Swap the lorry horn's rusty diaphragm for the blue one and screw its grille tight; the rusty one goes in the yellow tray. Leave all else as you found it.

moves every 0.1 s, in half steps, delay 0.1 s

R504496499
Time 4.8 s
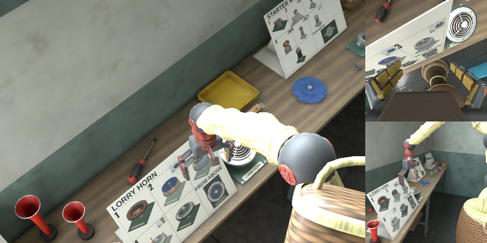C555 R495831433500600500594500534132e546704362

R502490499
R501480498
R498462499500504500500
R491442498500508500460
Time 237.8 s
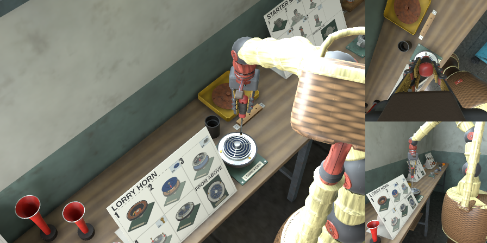C555 R527827489500600500591500458030e567699411

R501500498501608502500
R501500498501608502500
R501500498501606502500
R501500498501606502500
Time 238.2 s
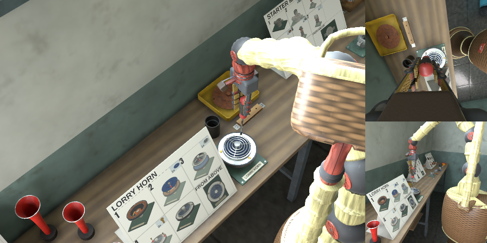C555 R527827488501600500533499406030e567700411

R502500499501608502500
R502500499501608502500
R502500499502608501500
R502498499502600501500
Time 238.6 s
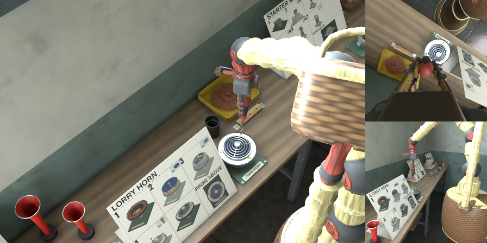C555 R527827488501600499464500407030e567700411

R502494499502556501500
R502488499502506501500
R502488499501452502500
R504490499501414502500
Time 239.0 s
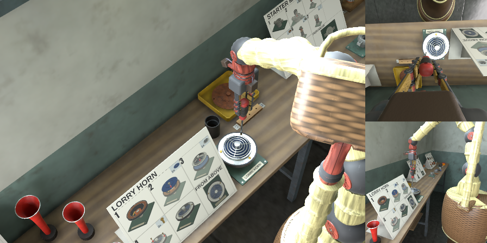C555 R526826488501600500432500426030e567699410

R506494498500398500500
R504496499500394500500
R502498499500394500500
R504498499500396500500
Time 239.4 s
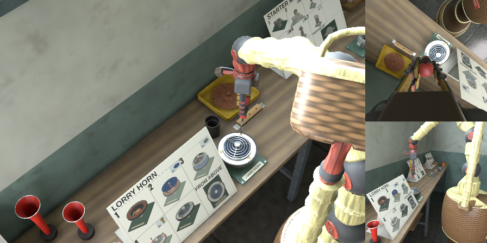C555 R527826488500600500502500400030e567699410

R504496499500396500500
R504496499500394500500
R504496499500394500500
R502496499500394500500
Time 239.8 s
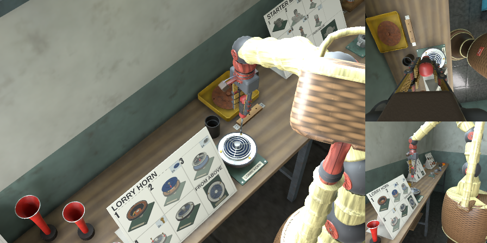C555 R527826489500600500572500430030e567699410

R502496499500394500500
R502496499500394500500
R504496499502394499500
R504496499502396499500
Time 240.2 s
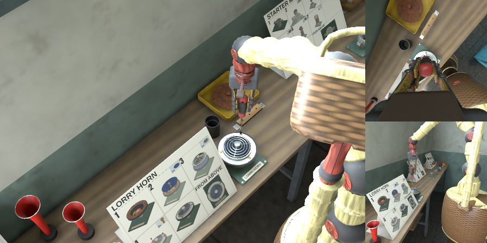C555 R527826489500600500600500502030e567699410

R502496499500396500500
R502498499499402498500
R502498499500438500500
R501496498500476500500
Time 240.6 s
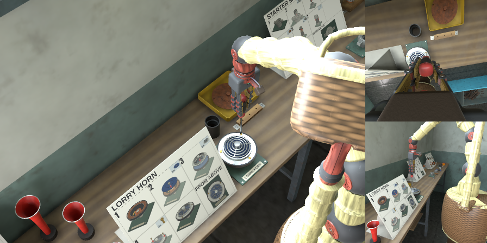C555 R527826489500600500573500568030e567699411

hold
R504496499
R504498499
R502502499
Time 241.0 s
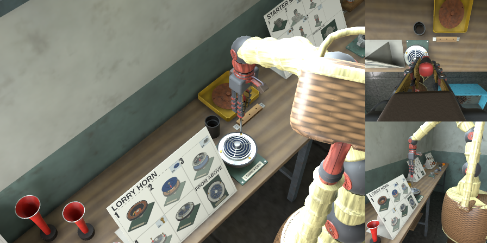C555 R527826489500600500570500571030e567699411

R500506500
hold
hold
hold
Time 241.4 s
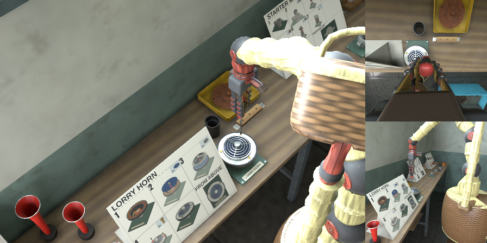C555 R526827489501600500570500571030e566700411

R504498499501544502500
R504498499501588502500
R503498497501606502500
R503498497501608502500
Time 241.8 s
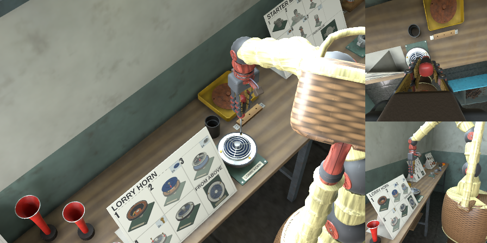C555 R526827489501600500593500537030e567700411

R503498497501608502500
R503500497501608502500
R503500497501608502500
R501500498501608502500
